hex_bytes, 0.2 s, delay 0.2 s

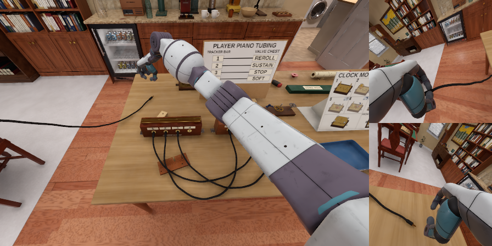R -215 471 741, 2 100 3, -89 0 46, 11, tips 24 36 133, 26 81 135, 9 54 92. L -593 281 220, 1 100 0, 64 -1 -77, 0, tips 24 -44 134, 28 -68 136, 9 -56 79. Base. Head -8 50. Camera 1402, 0 77 64, 100 0 0

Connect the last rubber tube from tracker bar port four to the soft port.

8457F88C0800800824E78800800800800800800800800800800800800800800800FFF800800800800800800800800800800800800800800
